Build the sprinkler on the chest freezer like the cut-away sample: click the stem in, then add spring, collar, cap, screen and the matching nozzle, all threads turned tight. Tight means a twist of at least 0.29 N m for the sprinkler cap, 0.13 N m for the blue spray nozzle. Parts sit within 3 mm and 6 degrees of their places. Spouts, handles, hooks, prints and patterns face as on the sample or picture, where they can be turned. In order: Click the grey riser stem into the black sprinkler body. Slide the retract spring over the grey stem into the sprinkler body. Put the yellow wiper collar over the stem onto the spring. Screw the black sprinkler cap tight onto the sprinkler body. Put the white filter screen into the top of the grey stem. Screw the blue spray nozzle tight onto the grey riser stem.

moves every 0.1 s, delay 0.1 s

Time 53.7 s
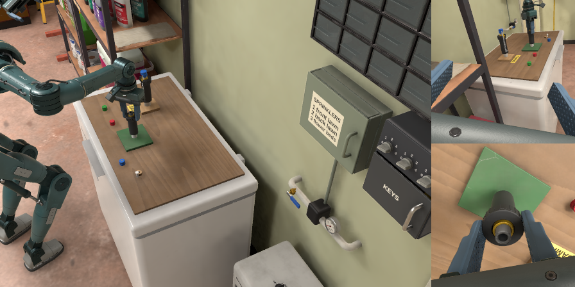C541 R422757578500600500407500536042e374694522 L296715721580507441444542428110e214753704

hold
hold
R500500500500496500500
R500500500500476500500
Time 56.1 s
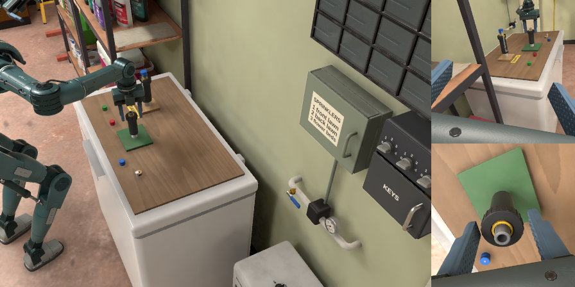C541 R422757578501600500592499539056e374694522 L296715721580507441444542428110e214753704

R500500500500446501500
R500500500500465500500
R500500500500486500460
R500500500500498500460
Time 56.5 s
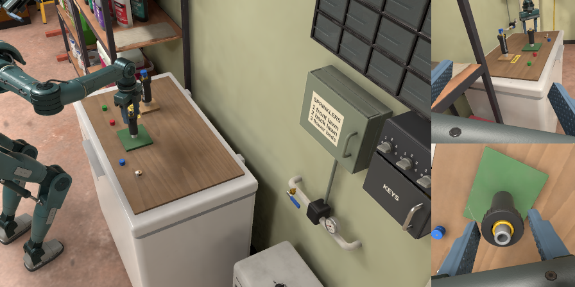C541 R422757578500600500544500590056e374694522 L296715721580507441444542428110e214753704

R500500500500500500460
R500500500500500500460
R500500500500500500490
R500500500500501500490
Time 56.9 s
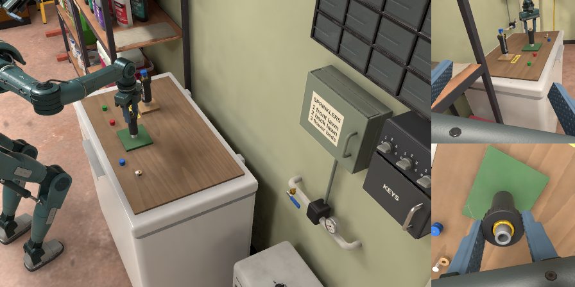C541 R422757578500600500542500591042e374694522 L296715721580507441444542428110e214753704

R500500500500502500490
R500501500500508500500
R500502500500517500500
R500502500500534500500
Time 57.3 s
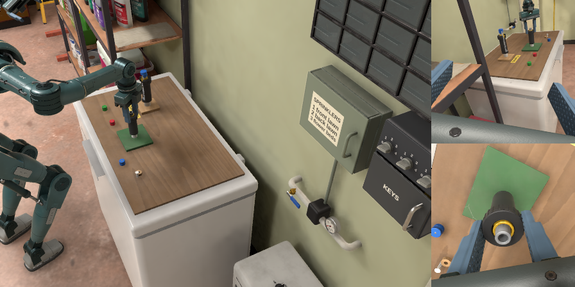C541 R422757578500600500546500589042e374694522 L296715721580507441444542428110e214753704

R500502500500549500500
R500503500500557500500e501504500
R500504500500558500500
R500505501500558500500
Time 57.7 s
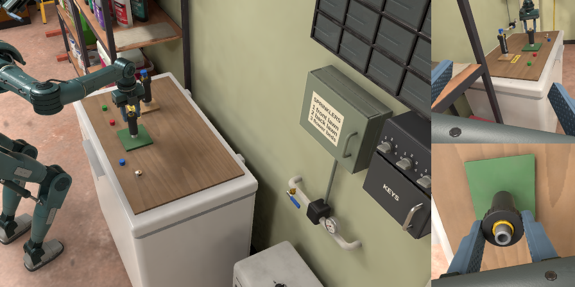C541 R422757578500600500589500545042e374694522 L296715721580507441444542428110e214753704

R500505501500558500500
R500506500499559500500
R500507500499558500500
R500508500499558500500
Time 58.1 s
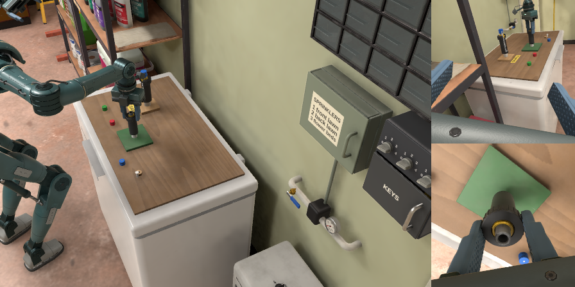C541 R422757578500600501593500463042e374695522 L296715721580506441444542428110e214753704

R500509500499558500500
R501509500499559500500
R501510500499558500500
R501511500499558500500
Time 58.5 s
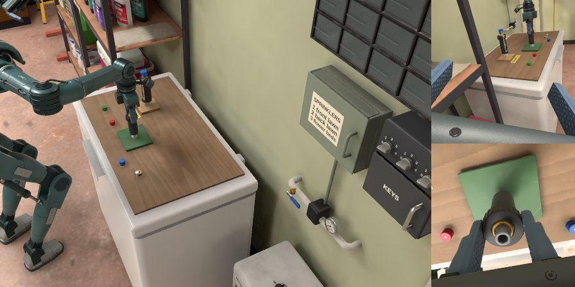C541 R422757578501600501534500406042e374694522 L296715721580506441444542428110e214753704

R500512500500556501500
R499512499500538502500
hold
R499511499
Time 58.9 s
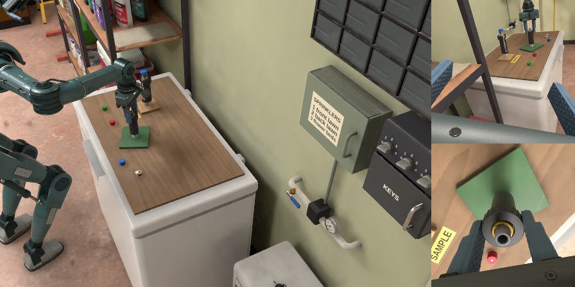C541 R423757579501600501467501406042e374694522 L296716721580506441444542428110e214753704

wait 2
R499508499
R499506499
R499503499
R499501499
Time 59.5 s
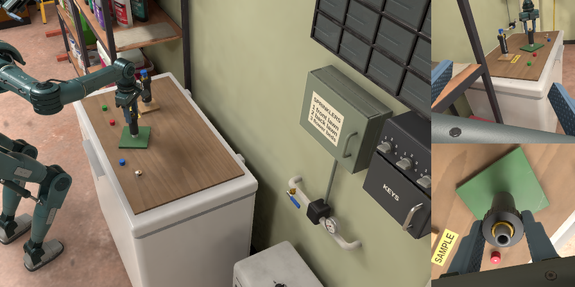C541 R423757579501600500465501406042e374694522 L296716721580506441444542428110e214753704

hold
R499501499500499501500
R499501499499488501500
R499501499499474501500
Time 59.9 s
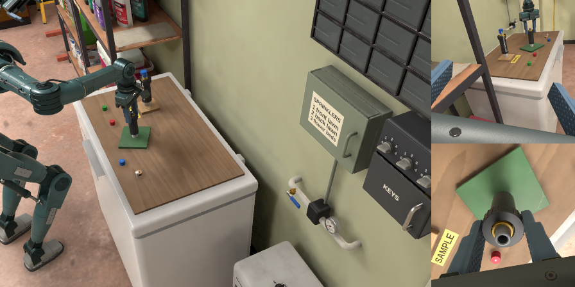C541 R423757579501600501469501405042e374694522 L296715721580507441444542428110e214753704

R499501499499467501500
R500501500500468500500
R500501500500479500500
R500501500500491500500
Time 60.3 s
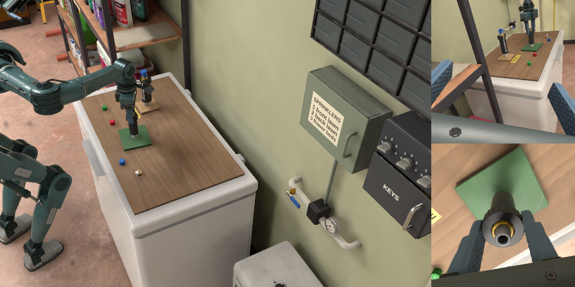C541 R422758578500600500506500400042e374694522 L296715721580507441444542428110e214753704

hold
hold
R500501500500498500518
hold
hold
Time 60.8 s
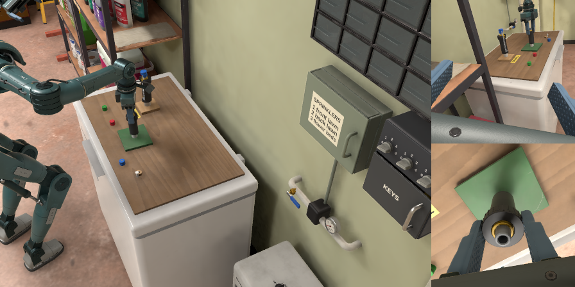C541 R422758578500600500510500400043e374694522 L296715721580507441444542428110e214753704

hold
hold
hold
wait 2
R496489499e497502496
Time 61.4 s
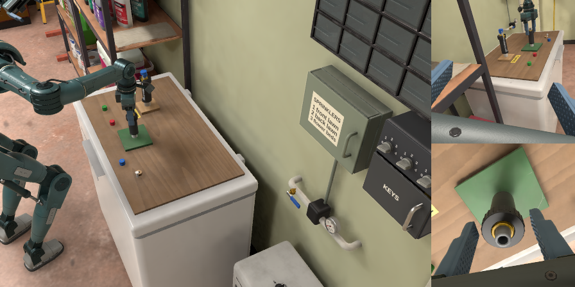C541 R422758578500600500511500401060e374694522 L296715721580507441444542428110e214753704

R492478497500500500472e493498493
R488465493500501499500e488490489
R484459488499502498500e483484486
R482458481499505495500e474478481
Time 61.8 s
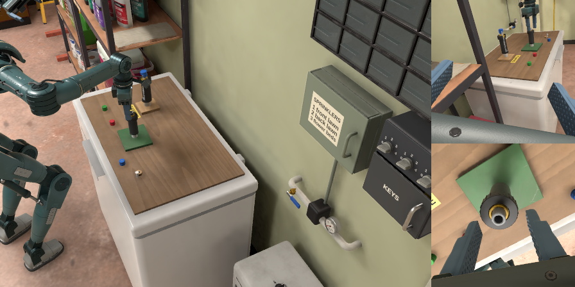C541 R419750577501600500511500401047e371692519 L296715721580507441444542428110e214753704

R482464473499507493500e465476477
R486478464499510490500e458476477
R492495458499511488500e453478478
R498512456499512487500e455483482
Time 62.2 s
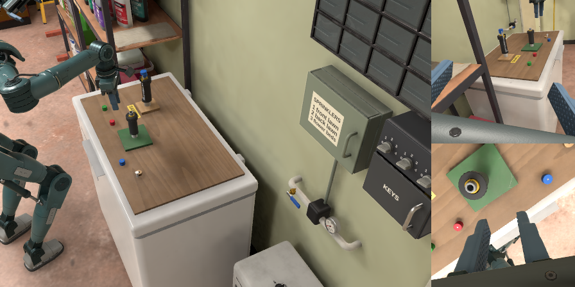C541 R412735566512599498501498400032e357683510 L296715721580507441444542428110e214753704

R503522457498512487500e463489487
R508530459498511488500e473495491
R512534461499510489500e482499494
R516536464499509490500e492502497
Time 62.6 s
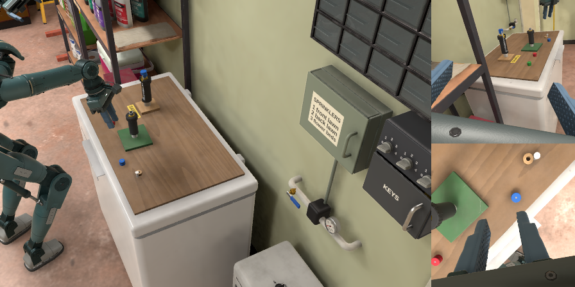C541 R413743548529595492483497402032e341677504 L296715721580507441444542428110e214753704

R519536466499509491500e501505499
R522536469499508492500e508508500
R524534473499506492500e513511501
R522530480499504495500
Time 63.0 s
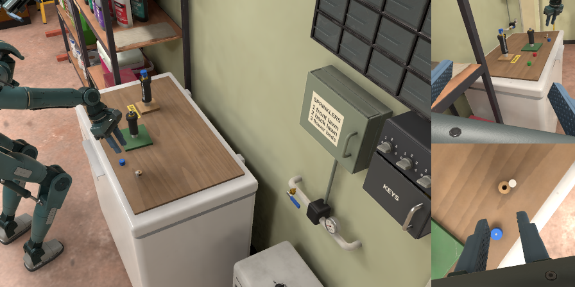C541 R421758533540591487470499405032e340680503 L296715721580507441444542428110e214753704

R518524487499502497500
R514520493
R510517496
R506510498
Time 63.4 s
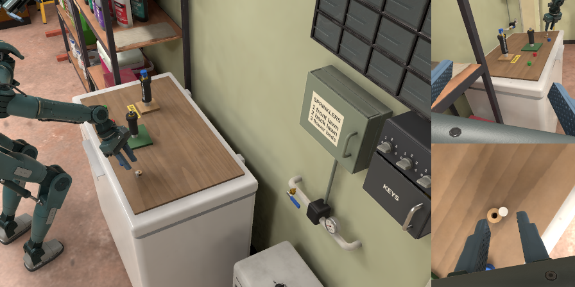C541 R429769526545588484467500406032e347684505 L296715721580507441444542428110e214753704

hold
hold
hold
hold
R503505499500501500497
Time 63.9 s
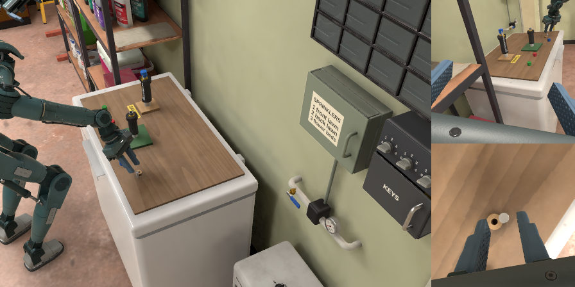C541 R430772526545588484466500406032e349685505 L296715721580507441444542428110e214753704

R505510498500501500496
R506512498
R505509498500500500497
R503506499
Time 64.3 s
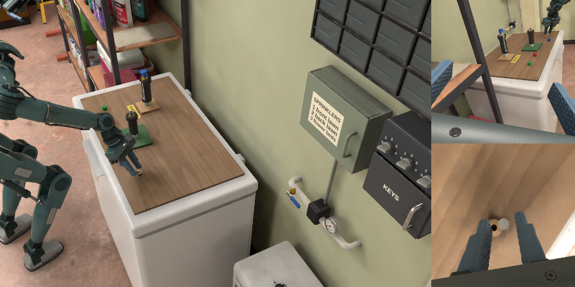C541 R432775525544588483466500406025e351686506 L296715721580507441444542428110e214753704

hold
R500500500
R499499500500500500497
hold
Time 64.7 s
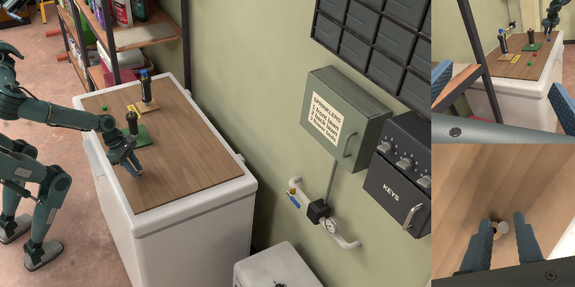C541 R432776525544588483466500406022e352687507 L296715721580507441444542428110e214753704

R500500500500500500497
hold
R500500500500500500497
hold
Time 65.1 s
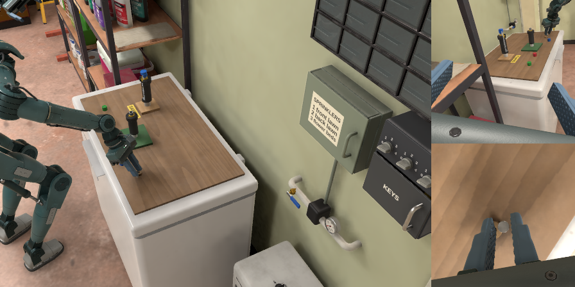C541 R432776525544588483466499406016e352687507 L296715721580507441444542428110e214753704

R500500500500500500497
hold
R500500500500500500497
hold
hold
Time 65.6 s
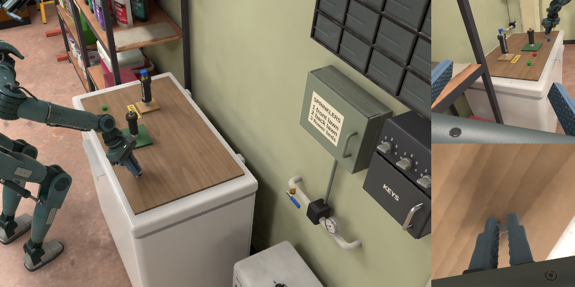C541 R432776525544588483466499406012e352687507 L296715721580507441444542428110e214753704

hold
R500488500
R500474502500499500500
R497461510500496500500
R494456520500491500500e483491495
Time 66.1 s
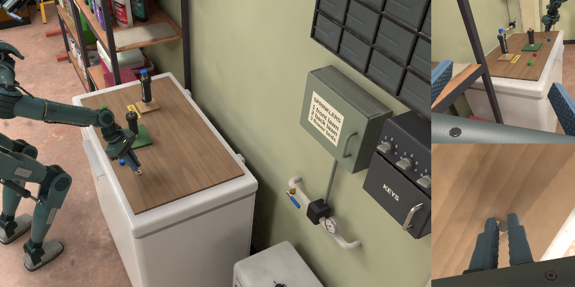C541 R432769526545588484467500406012e350685506 L296715721580507441444542428110e214753704

R491457531500486500500e483493495
R489462539500483500500
R488468545500481500500
R487474547500480500500
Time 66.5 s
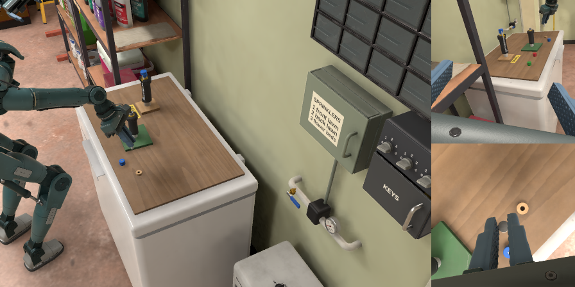C541 R428752540547588493487499401012e343681504 L296715721580507441444542428110e214754704

R486479549500480500500
R485482550500481500500
R485486551501481501500
R485489549501482501500e515508504
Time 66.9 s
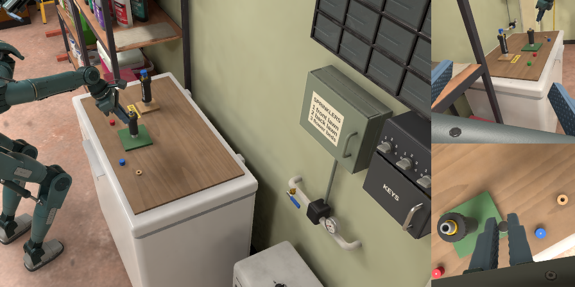C541 R422743561547588506516499401012e344680505 L296715721580507441444542428110e214754704

R487493540500485500500e515509504
R491496529500490500500
R495499515
hold
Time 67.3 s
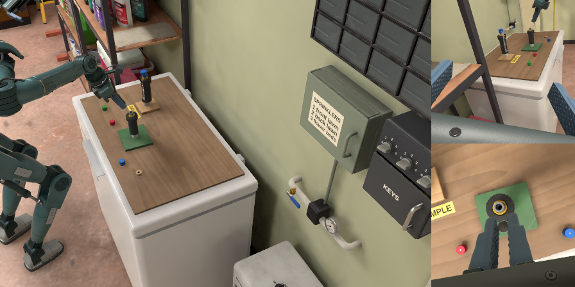C541 R417740576544588515534499406012e350683506 L296715721580507441444542428110e214753704

R500500500
hold
R502500500
R507501502501499500500
R512502505
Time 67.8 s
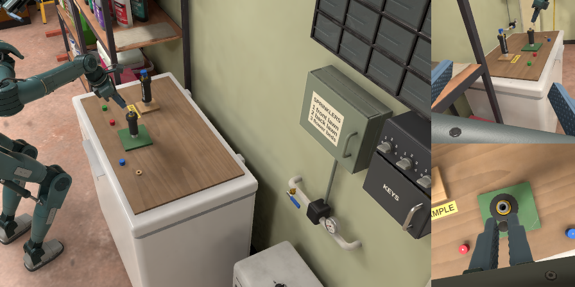C541 R418740577544588516534499406012e351683507 L296715721580507441444542428110e214753704

R514503505
R513503504
R508506503
R503509501
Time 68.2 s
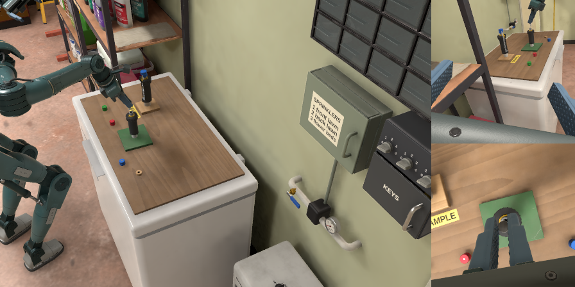C541 R423741578544588517535500406012e355685509 L296715721580507441444542428110e214753704

R501511500
R500512500
R500512500
R500510500
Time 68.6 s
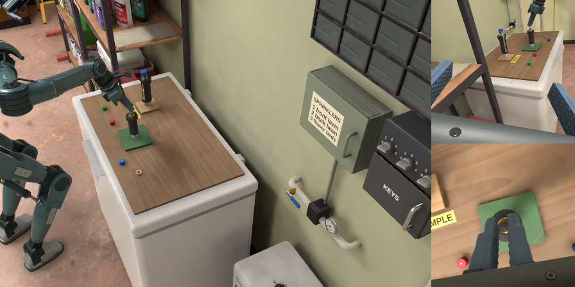C541 R424746579544588516535500406012e357685509 L296715721580507441444542428110e214753704

hold
hold
hold
R500500500500500500517
hold
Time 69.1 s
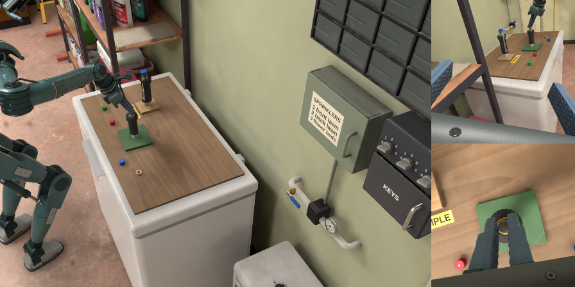C541 R424748579544588516535500406012e357685510 L296715721580507441444542428110e214753704

hold
hold
hold
hold
R499495494497496500500
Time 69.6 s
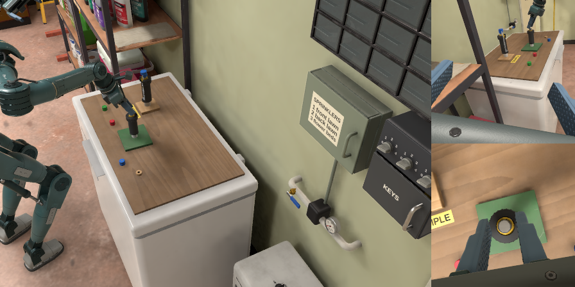C541 R424748579544588517535500406029e357685510 L296715721580507441444542428110e214753704

R497492487494491501500
R495495479490482503500
R495501475486474506510
R495507472484469507500e494498497
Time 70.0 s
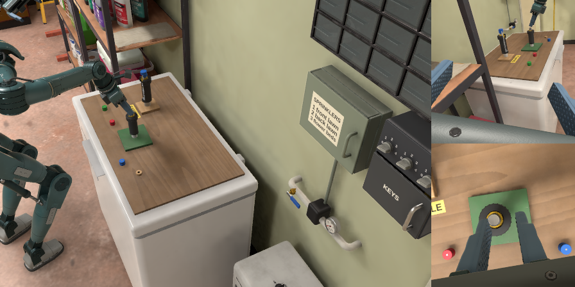C541 R422746574540590515548493412029e354683508 L296715721580507441444542428110e214753704

R494511472485467507500
R493515471486466507500
R493517471487466508500
R494520471489466509500
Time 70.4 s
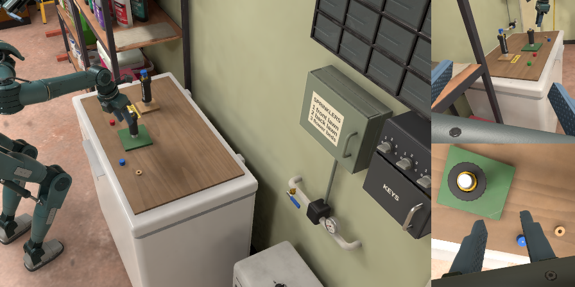C541 R419751560523597509586484451039e352682508 L296715721580507441444542428110e214753704

R494523470490465509500
R493528469492465509500e506506502
R493532471493468509500e507508502
R495531478496477507500
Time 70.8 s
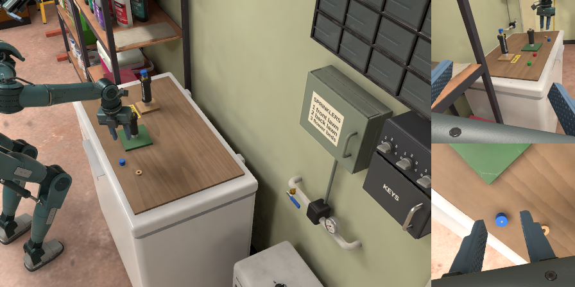C541 R417760549508600503599492494039e353683508 L296715721580507441444542428110e214753704

R497528486498486504500
R499524494499494502500
R500520498
R500511500
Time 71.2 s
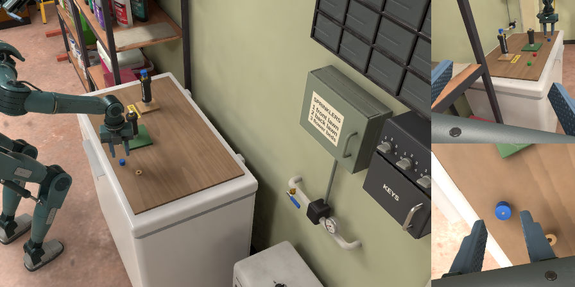C541 R416772542500600500598499518039e356685509 L296715721580507441444542428110e214754704

R500503500
hold
hold
hold
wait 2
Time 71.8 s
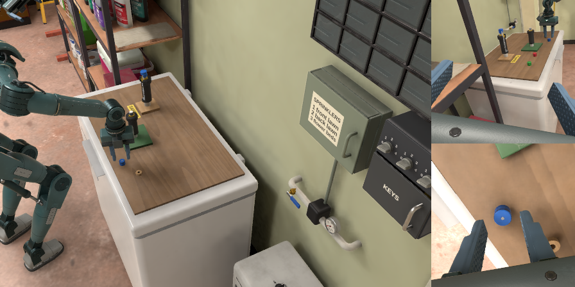C541 R416775543501600500598499518039e358686510 L296715721580507441444542428110e214754704

R500500501
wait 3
R500506500500500500494
R500512499
R500514499
